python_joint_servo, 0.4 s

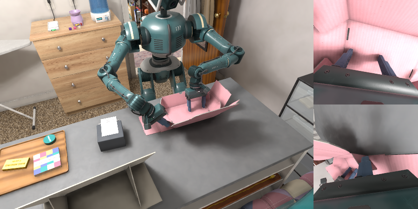R joints 71 35 -67 63 105 -74 27, 597 -153 59, 7 63 -77, -9 -77 -64, 0. L joints 77 24 -86 99 64 -88 79, 483 55 17, 25 2 -97, 8 -100 0, 75. Torso joints 356. Base. Camera 1260 -352 805, -73 17 -66, 25 97 -3
right.servo_j([1.247, 0.607, -1.165, 1.098, 1.841, -1.297, 0.478])
right.gripper.move(0.000)
left.servo_j([1.341, 0.414, -1.495, 1.726, 1.111, -1.536, 1.380])
left.gripper.move(0.075)
torso.move(0.356)
base.move(0.000, 0.000, 0.000)

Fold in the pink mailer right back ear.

right.servo_j([1.289, 0.502, -1.191, 1.058, 1.883, -1.389, 0.378])
left.servo_j([1.315, 0.413, -1.513, 1.705, 1.097, -1.506, 1.373])
